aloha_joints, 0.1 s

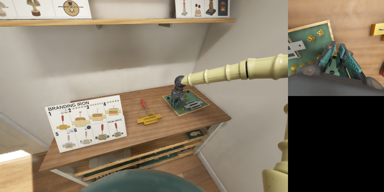R joints 121 36 40 104 -69 -56 -127, 747 -211 75, 1 1 -100, 4 100 1, 12. Torso joints 656. Base. Camera 135 4 664, 77 6 -64, 7 -100 0
[2.116, 0.626, 0.703, 1.808, -1.202, -0.984, -2.221, 0.11, 0.656, 0.000, 0.000, 0.000]

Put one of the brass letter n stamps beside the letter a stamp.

[2.163, 0.566, 0.700, 1.874, -1.167, -0.929, -1.895, 0.00, 0.656, 0.000, 0.000, 0.000]
